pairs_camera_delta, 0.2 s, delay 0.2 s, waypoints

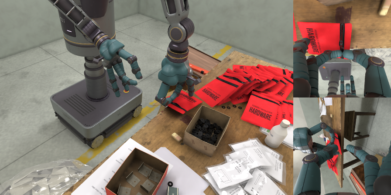R -57 -97 1037, 67 74 -9, -41 46 78, 29, tips 0 -30 232, 37 164 207, 0 28 235, -37 164 206. L 111 16 985, -4 75 66, -68 46 -57, 0, tips 0 16 209, 37 -125 232, 0 -12 211, -37 -125 233. Camera 691, 5 -76 -65

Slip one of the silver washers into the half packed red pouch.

R: position x=-1 y=+0 z=+0 rotation rx=-0.1 ry=-0.1 rz=+0.0 grip=+1 thumb thumb_x=+0 thumb_y=+0 thumb_z=+0 middle middle_x=+0 middle_y=+0 middle_z=-1 | L: position x=+0 y=-6 z=-2 rotation rx=-0.5 ry=-0.3 rz=+0.4 grip=-1 thumb thumb_x=+0 thumb_y=-4 thumb_z=-3 index index_x=+0 index_y=+0 index_z=+0 middle middle_x=+0 middle_y=+7 middle_z=-4 ring ring_x=+0 ring_y=+0 ring_z=+0
